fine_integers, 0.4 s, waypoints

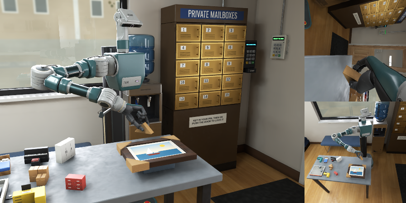R 448 -137 80, 64 30 -70, -43 90 0, 23, tips 15 27 124, 24 64 126, 6 65 125, -9 41 57, -21 41 52. Base. Camera 1409 -808 479, -78 58 -23, 60 80 0
44836,-13742,7973,-5199,23054,2168,2251,1485,2662,12448,2426,6371,12587,633,6455,12514,-941,4088,5726,-2135,4063,5242,0,0,0

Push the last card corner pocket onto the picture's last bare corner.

44971,-13759,7874,-5081,23109,2082,771,1597,3839,12158,2312,5659,12399,605,5963,12382,-1003,4343,5569,-2117,4105,5159,3321,4319,784
